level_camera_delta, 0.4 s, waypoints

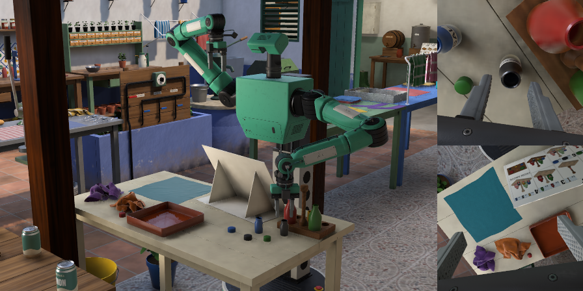R -8 266 2605, 3 100 3, 49 1 -87, 110. L 256 798 2113, 1 100 1, 100 -1 2, 44. Base. Camera 887, 0 24 97, 100 1 0

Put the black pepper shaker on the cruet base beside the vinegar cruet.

R500500500 L501511500500499500497 B500500500
